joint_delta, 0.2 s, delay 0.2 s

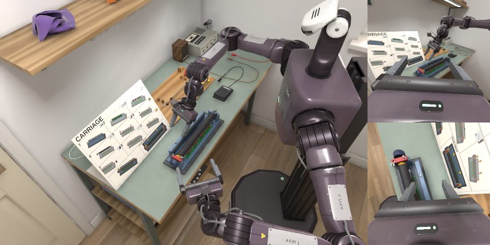R joints 86 34 -89 99 -60 -13 -80, 554 -13 118, 35 36 -87, 77 -63 5, 68. L joints -27 64 36 112 -50 51 -130, 443 276 269, 36 -93 -9, -93 -36 0, 110. Torso joints 688. Base. Camera 384 748 1032, 12 -66 -75, -99 -12 -5

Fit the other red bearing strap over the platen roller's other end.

R470684511596557467478500 L500501499499500501500500 B500500500
